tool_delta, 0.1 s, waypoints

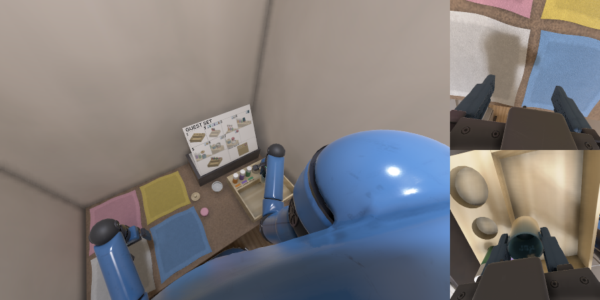R 232 781 445, -1 100 0, 49 0 -87, 50. L -377 764 111, 0 100 0, 87 0 50, 94. Base. Camera 911, 0 78 63, 100 0 0

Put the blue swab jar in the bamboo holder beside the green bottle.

R506428505499501500494 L501500500500500501500 B500500500
